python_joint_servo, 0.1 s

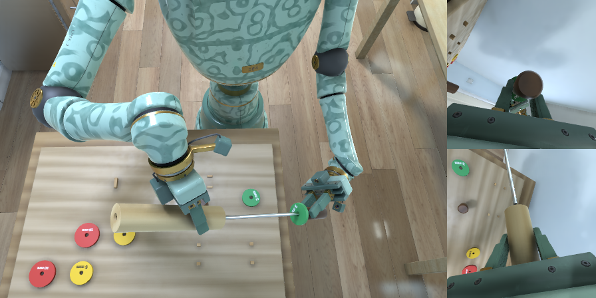R joints 55 43 -39 115 91 -119 160, 515 -234 320, 52 8 -85, 81 29 52, 44. L joints 23 -5 -1 50 140 -78 22, 532 21 147, 49 -81 33, 33 52 79, 29. Torso joints 466. Base. Camera 650 -220 914, -39 11 -91, 26 97 0
right.servo_j([0.964, 0.756, -0.687, 2.006, 1.596, -2.083, 2.797])
right.gripper.move(0.044)
left.servo_j([0.394, -0.094, -0.016, 0.867, 2.440, -1.363, 0.388])
left.gripper.move(0.029)
torso.move(0.466)
base.move(0.000, 0.000, 0.000)

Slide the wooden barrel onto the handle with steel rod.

right.servo_j([0.962, 0.742, -0.699, 2.007, 1.580, -2.083, 2.807])
right.gripper.move(0.034)
left.servo_j([0.394, -0.095, -0.015, 0.866, 2.443, -1.366, 0.388])
left.gripper.move(0.000)
